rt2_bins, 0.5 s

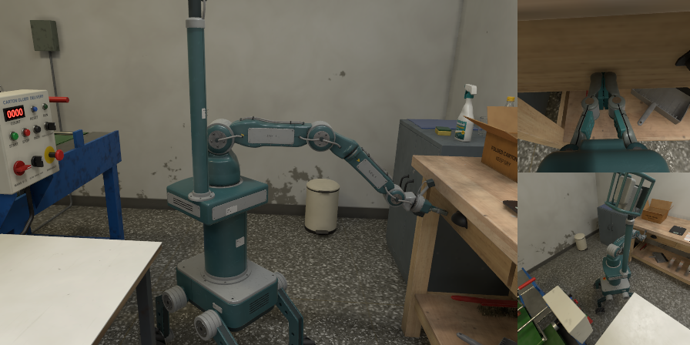R -618 -547 19, -73 -61 -30, -64 77 0, 0. Base. Camera -1048 893 581, 67 -68 -30, -71 -70 1

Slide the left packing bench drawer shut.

0 157 151 127 131 125 128 109 127 127 128
